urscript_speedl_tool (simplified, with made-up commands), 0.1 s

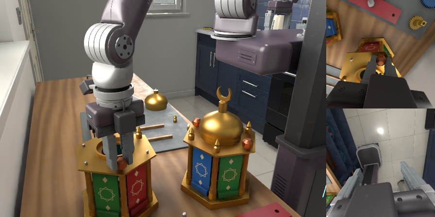R 506 135 1221, 0 100 0, 92 0 39, 94. L -86 294 440, 0 100 1, -81 1 -58, 23. Base. Camera 464, 0 39 92, 100 0 0

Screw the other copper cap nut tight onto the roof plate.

right: speedl(in_tool([0.000, 0.000, 0.000, 0.00, 0.00, 0.00]), a=5)
right: rq_move(0)
left: speedl(in_tool([-0.001, -0.006, 0.001, 0.01, 0.01, 1.18]), a=5)
left: rq_move(254)
set_base([0.000, 0.000, 0.00])
